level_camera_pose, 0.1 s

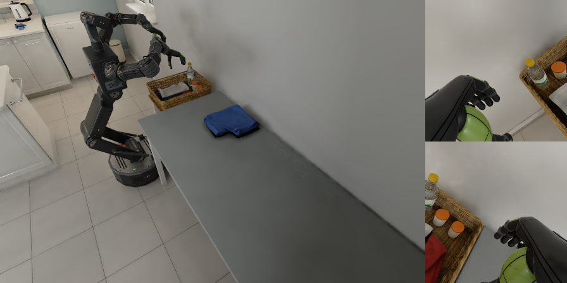R -270 705 1510, 9 99 5, 83 -10 55, 76, tips 15 2 124, 21 92 125, 4 92 125, -13 93 121, -27 91 109. L -449 686 1866, 1 100 0, -88 1 -48, 55, tips 15 -12 124, 21 -82 126, 4 -82 125, -13 -83 122, -28 -85 109. Base. Camera 1811, -1 70 71, 100 2 0
R432676628509599505583490555076t500500500i500500500m500500500r500500500l500500500 L388672716501600500412501452055t500500500i500500500m500500500r500500500l500500500 B500500500

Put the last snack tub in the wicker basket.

done
